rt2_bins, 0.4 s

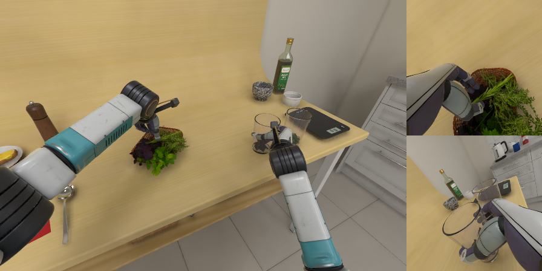R 526 -470 81, 93 1 -38, 1 -100 0, 73, tips 15 5 122, 21 96 121, 4 91 123, -12 90 120, -28 89 104. L 688 -123 71, 0 -13 -99, -100 -1 0, 27, tips 15 -27 122, 24 -68 123, 6 -69 123, -9 -32 79, -18 -32 70. Camera 126 -38 469, 72 -35 -60, -43 -90 0

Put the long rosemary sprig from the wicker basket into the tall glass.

0 116 148 131 128 129 170 95 129 128 128 128 128 128 128 128 128 128 126 128 128 128 128 129 125 115 128 128 128 181 128 128 128 128 128 128 128 128 128 128 128 128 128 128 128
